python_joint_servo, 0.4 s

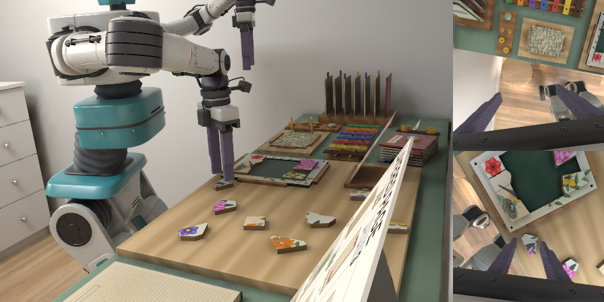R joints 96 48 -106 128 -94 79 45, 343 -171 853, 0 0 -100, 58 -81 0, 54. L joints 110 69 -83 114 -72 111 -132, 370 328 1054, 0 0 -100, 0 -100 0, 128. Torso joints 330. Base. Camera 518 -1116 1203, -16 94 -30, 99 15 -7
right.servo_j([1.679, 0.830, -1.848, 2.234, -1.639, 1.371, 0.779])
right.gripper.move(0.054)
left.servo_j([1.926, 1.207, -1.447, 1.983, -1.257, 1.929, -2.300])
left.gripper.move(0.128)
torso.move(0.330)
base.move(0.000, 0.000, 0.000)

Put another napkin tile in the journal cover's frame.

right.servo_j([1.668, 0.826, -1.854, 2.226, -1.650, 1.364, 0.776])
